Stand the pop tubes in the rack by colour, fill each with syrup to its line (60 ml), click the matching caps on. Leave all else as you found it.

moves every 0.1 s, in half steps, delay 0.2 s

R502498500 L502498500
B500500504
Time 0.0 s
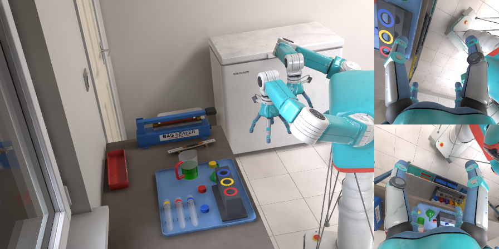C527 R590724691500600500474500403126t500427623i572500623m500572623r428500623e594680762 L555715628500600500526500597126t500573623i573500623m500427623r427500623e575673559

B500500514
B500500530
L503496497 B500501544
B500502554
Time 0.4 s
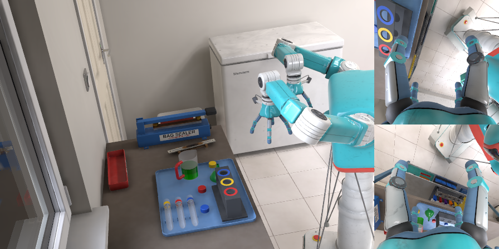C527 R589724690500600500477500403126t500427623i572500623m500572623r428500623e593680761 L556715626500600500523500597126t500573623i573500623m500427623r427500623e577674559

R498498499 L500498498 B500504562
B500505568
B500508570
B500510569
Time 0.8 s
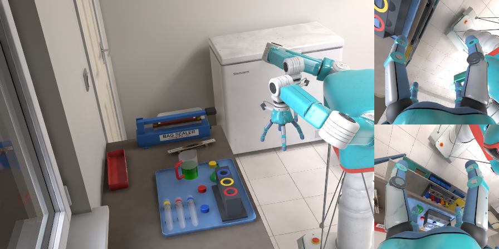C527 R587724679500600500494500400126t500427623i572500623m500572623r428500623e579680751 L565715611500600500506500600126t500573623i573500623m500427623r427500623e595674549

B500512566
B500515557
B499517548
B499519536
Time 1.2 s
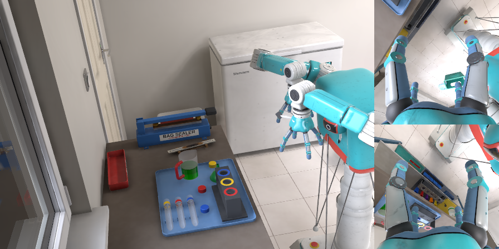C527 R586724665500600500515500401126t500427623i572500623m500572623r428500623e562680734 L579715594500600500485500599126t500573623i573500623m500427623r427500623e622674540

B499521528
B499522515
B504523513
B515523526
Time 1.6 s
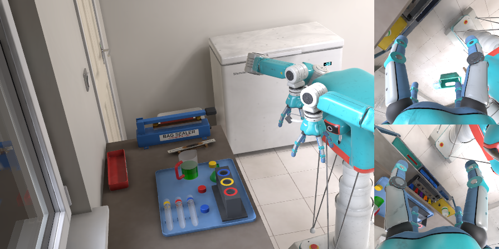C527 R586724659500600501524500403126t500427623i572500623m500572623r428500623e555680724 L585715588500600501476499597126t500573623i573500623m500427623r427500623e637674538

B529524528
B539524531
B545523539
B545524537
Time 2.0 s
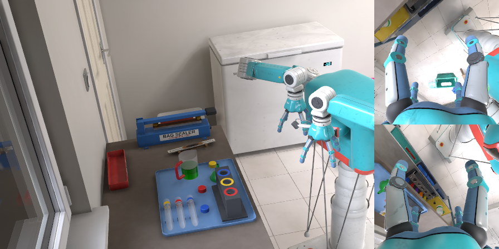C527 R580724648500600500536500407126t500427623i572500623m500572623r428500623e544680711 L589715577500600501464499593126t500573623i573500623m500427623r427500623e645674534

B540525530
B532526516
B520527497
L503496503 B513529478
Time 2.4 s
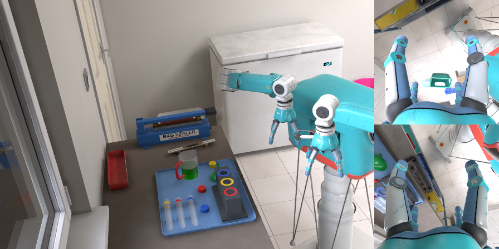C527 R568724631500600501552500414126t500427623i572500623m500572623r428500623e522680686 L588715562500600501448500586126t500573623i573500623m500427623r427500623e652674530

B518528466
R502498501 B529527450
L491502496 B539525429
R492500502 L492500502 B546524414
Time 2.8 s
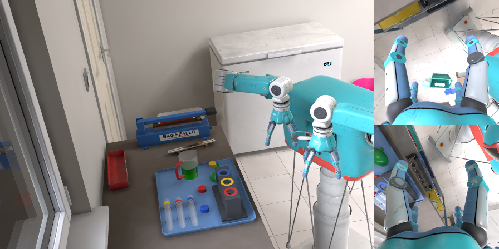C527 R561723628500600500550500413126t500427623i572500623m500572623r428500623e513680681 L580714559499600500450499587126t500573623i573500623m500427623r427500623e642674525

B551521406
L498498500 B553517405
B552515406
B548512413
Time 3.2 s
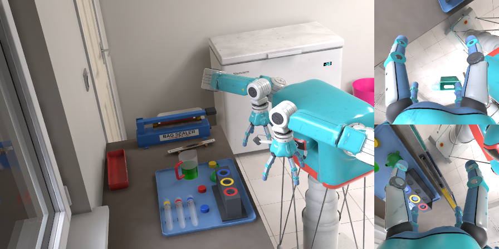C527 R542723630500600500536500407126t500427623i572500623m500572623r428500623e504680689 L549715559500600500464500593126t500573623i573500623m500427623r427500623e612673516

B540510427
B530508441
B517507456
hold
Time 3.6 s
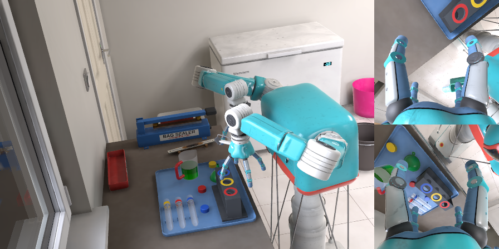C527 R521724636501600500518500402126t500427623i572500623m500572623r428500623e495680702 L516715564500600501482500598126t500573623i573500623m500427623r427500623e564674511

R506496500 L509494502
L508496498
hold
hold
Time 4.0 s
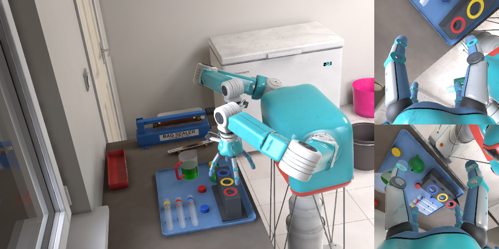C527 R520724638500600500514500401126t500427623i572500623m500572623r428500623e496680705 L512715567500600500486500599126t500573623i573500623m500427623r427500623e557673511

hold
hold
hold
hold
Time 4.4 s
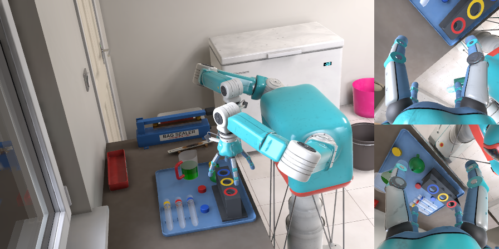C527 R520724638500600500513500401126t500427623i572500623m500572623r428500623e496680705 L512715567500600500487500599126t500573623i573500623m500427623r427500623e557673511

R499498513 L494504508500504500500t500494500i494500500m500506500r506500500 B500500500
R499498529 L486510518500508500500t500488500i488500500m500512500r512500500
R494498551 L473520532500514500500t500488500i488500500m500512500r512500500
R492496568 L461528543500520500500t500491500i489500500m500511500r511500500
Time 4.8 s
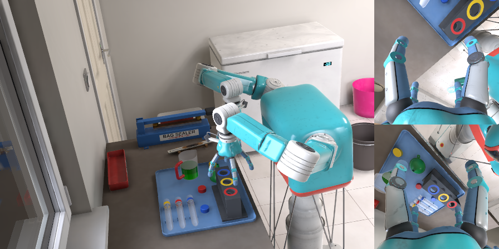C527 R520724640500600500513500401126t500427623i572500623m500572623r428500623e496680707 L510716568500600501489499599125t500569623i569500624m500431624r431500624e556674512

R491498579 L454532549500524500500t500494500i489500500m500511500r511500500
R490498583 L453534551500524500500t500495500i489500500m500511500r511500500
R490498583 L454534553500524502500t500495500i489500500m500511500r511500500
R489498581 L453534551500524502500t500494500i489500500m500511500r511500500
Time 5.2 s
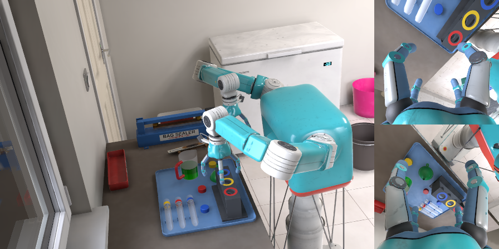C527 R518724655500600500513500401126t500427623i572500623m500572623r428500623e496682721 L501722578501600500504500600098t500557624i555500624m500445624r445500624e545675517

R491498579 L453534551500526502500t500493500i489500500m500511500r511500500e448514548
R491496572 L453534551500526500500t500492500i495500500m500505500r505500500
R495496555 L453534551500524500500t500491500i495500500m500505500r505500500
R497498536 L454536549500524502500t500491500i496500500m500504500r504500500
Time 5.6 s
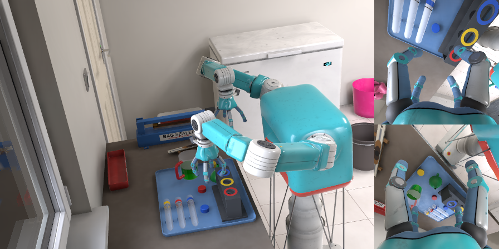C527 R515724675500600500513500401126t500427623i572500623m500572623r428500623e503686744 L489732591501600500526499597076t500548624i541500624m500459624r459500624e530680530

R498498517 L457540544500522502500t500501499m500503499r503500499
L463544540500520500500t500493499i484500497m500516497r516500497
L470548534500518500500t500496500i499500500m500501500r501500500
L474550529500518502500t500491499i491500498m500509498r509500498
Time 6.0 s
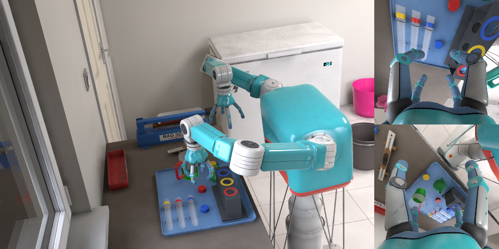C527 R514724680500600500513500401126t500427623i572500623m500572623r428500623e505687749 L481740600500600500540499592067t500543623i538500624m500462623r462500623e523684538

L478552526500516502500t500499500i506500501m500494501r494500501
L477552524500516500500
L477550524500516500500
L479546522499514502500
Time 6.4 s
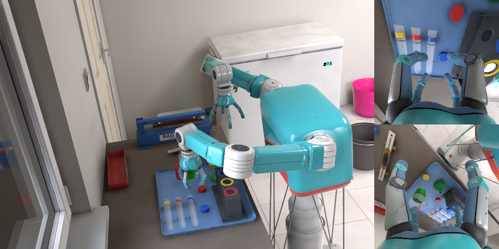C527 R514724680500600500513500401126t500427623i572500623m500572623r428500623e505687749 L475752606501600500552499586055t500536623i533500623m500467622r467500622e517692546

L485534516500510502500
L493520512500506500500i501500500
L498508507
hold
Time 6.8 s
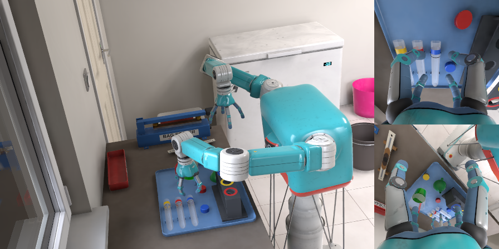C527 R514724680500600500513500401126t500427623i572500623m500572623r428500623e505687749 L470762611500600500560500580061t500538623i537500623m500463623r463500623e513699553

L502498500
hold
hold
hold
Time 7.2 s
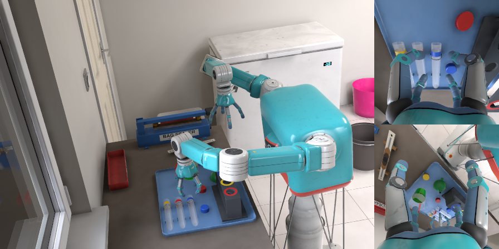C527 R514724680500600500513500401126t500427623i572500623m500572623r428500623e505687749 L470762611500600500560500580061t500538623i537500623m500463623r463500623e513699553

hold
L502494500
R504494501
Re504492501 L502494501
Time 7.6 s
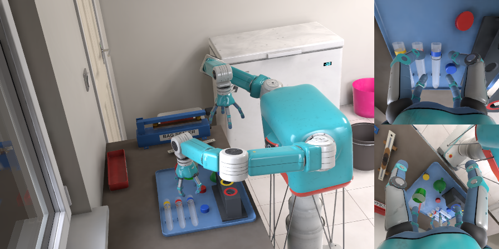C527 R514724680500600500513500401126t500427623i572500623m500572623r428500623e505687749 L470762611500600500560500580061t500538623i537500623m500463623r463500623e513699553

hold
R502498500
hold
L502504500t500495500i495500500m500504500r504500500
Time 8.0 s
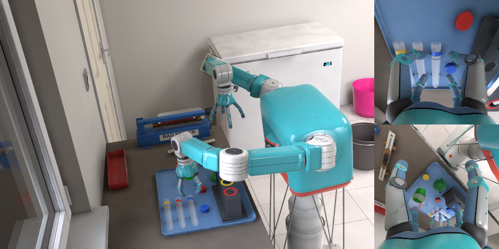C527 R515723680500600500513500401126t500427623i572500623m500572623r428500623e506686749 L470762611500600500560500580061t500538623i537500623m500463623r463500623e513699553

L502518500500502502500
L502532500t500499500i498500500m500502500r502500500
L500544500500502500500t500496499i492500498m500508498r508500498
L500544500t500500501i499500500m500501500r501500500
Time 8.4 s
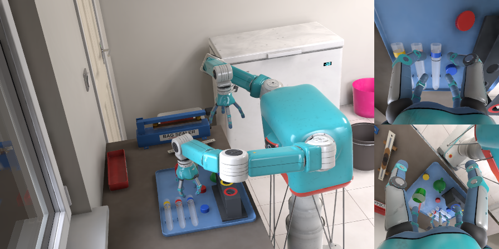C527 R515723680500600500513500401126t500427623i572500623m500572623r428500623e506686749 L470766611500600500561500579054t500534623i534500623m500466623r466500623e513701553

L500540500t500495500i493500499m500506499r506500499
L500530500t500500501i502500501m500498501r498500501
L502520500
L502512500t500495500i496500501m500504501r504500501
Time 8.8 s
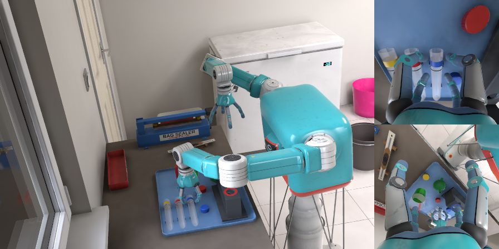C527 R515723680500600500513500401126t500427623i572500623m500572623r428500623e506686749 L470775611500600500561500579047t500531623i529500623m500470622r470500622e513706553

L502506500i495500500m500505500r504500500
Lt500494500i494500500r505500500
Lt500494500i494500500m500505500r505500500
Lt500499500i499500500m500505500r505500500
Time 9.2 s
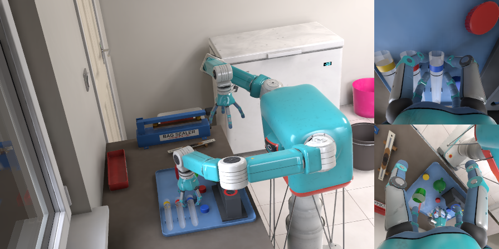C527 R515723680500600500513500401126t500427623i572500623m500572623r428500623e506686749 L470777611500600500561500579041t500527623i527500624m500472623r472500623e512708553

Lt500497499i495500498m500504499r504500499
Lt500491496i487500494m500511495r511500495
L502492501t500486494i480500491m500518492r517500492
L502484501t500485493i479500491m500519491r519500491
L502466500504500501500i481500492m500518492r518500492e502478493
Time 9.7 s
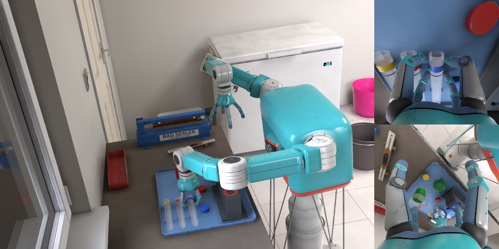C527 R514723680500600500513500401126t500427623i572500623m500572623r428500623e506686749 L470777611500600500561500579037t500525623i525500623m500474623r475500623e512708553

L506448499510502499500t500487495r517500493
L510430499520504499500
L515416500535506499500
L518408499543506499500
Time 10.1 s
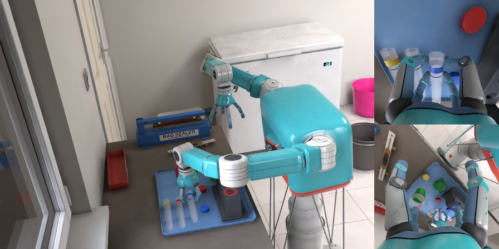C527 R514723680501600500513500401126t500427623i572500623m500572623r428500623e506686749 L470771611500600504562497579034t500523622i524500622m500476622r476500622e513704551

L520408499545506499500
L523414500547508498500
L523422502549508498500
L525430502551508497500
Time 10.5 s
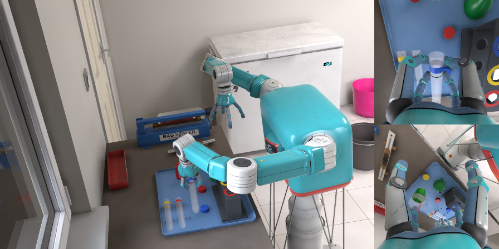C527 R515723680500600500513500401126t500427623i572500623m500572623r428500623e506686749 L475749612502593537565471570034t500523623i524500622m500476622r476500622e521701534

L526438504551508499500
L528444505551508499500
L528446505551508497500
L528446505551508499500
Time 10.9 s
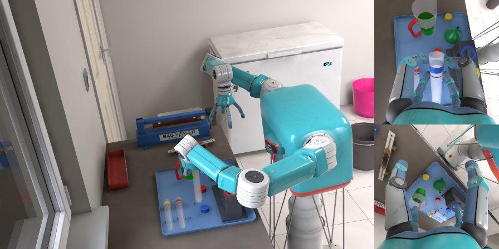C527 R515723680501600500513500401126t500427623i572500623m500572623r428500623e506686749 L479736613505575566568449553034t500523623i524500622m500476622r476500622e526706526

L526448506549508500500
L531452507549508498500e522552482
L535460508549510498500e520558489
L537474507547508498500
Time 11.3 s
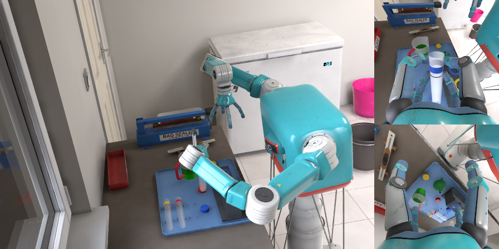C527 R515723680500600500513500401126t500427623i572500623m500572623r428500623e506686749 L486722615511541591570432522034t500523623i524500622m500476622r476500622e533720518

L541490506541506500500
L538498505533506500500
L530500505525504500500
L517500504514502499500
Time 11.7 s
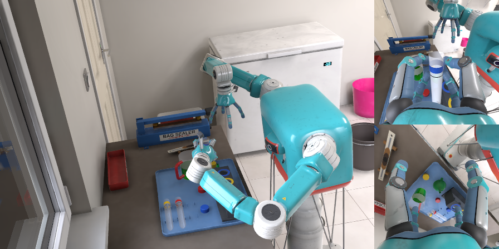C527 R514723680501600500513500401126t500427623i572500623m500572623r428500623e506686749 L494717616516509598570429495034t500523623i524500622m500476622r476500622e538734517

L509500502
hold
hold
hold
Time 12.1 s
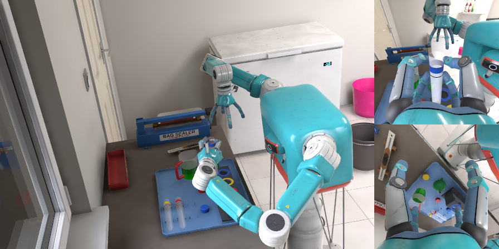C527 R515723680500600500513500401126t500427623i572500623m500572623r428500623e506686749 L497717617517500598569429488034t500523623i524500622m500476622r476500622e539738517

hold
L518500516
L534502530500500502500
L540504535
